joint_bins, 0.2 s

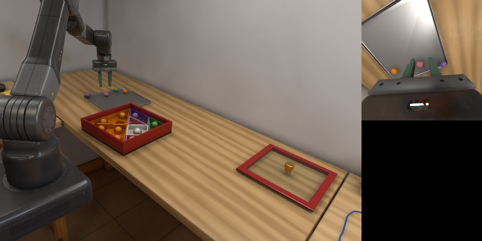R joints -46 56 55 0 70 -23, 553 424 90, -1 -1 -100, -94 35 1, 35. Torso joints 485. Base. Camera -121 -704 538, 67 59 -44, 69 -72 9

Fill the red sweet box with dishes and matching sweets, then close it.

126 147 98 128 139 130 80 128 128 128 128
